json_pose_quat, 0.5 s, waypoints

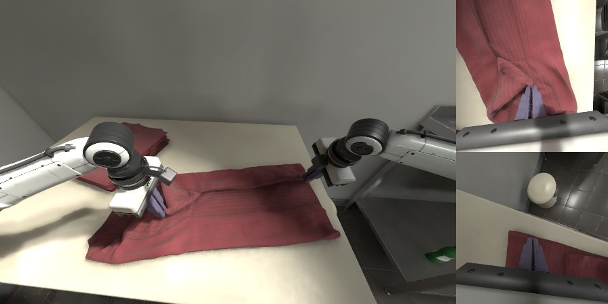R 496 -285 29, 34 0 -94, -94 -9 -34, 3. L 365 194 41, 5 0 -100, -100 7 -5, 4. Base. Head 0 42. Camera 154 0 461, 74 0 -67, 0 -100 0
{"right": {"position": [0.496, -0.285, 0.029], "rotation": [0.118, -0.726, 0.666, -0.127], "gripper": 0.003}, "left": {"position": [0.365, 0.194, 0.041], "rotation": [0.019, -0.683, 0.730, -0.019], "gripper": 0.004}, "base": [0.000, 0.000, 0.000], "head": [0.000, 0.734]}

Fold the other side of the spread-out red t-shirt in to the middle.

{"right": {"position": [0.458, -0.284, 0.038], "rotation": [0.111, -0.726, 0.668, -0.120], "gripper": 0.026}, "left": {"position": [0.343, 0.194, 0.048], "rotation": [0.015, -0.681, 0.732, -0.015], "gripper": 0.030}}
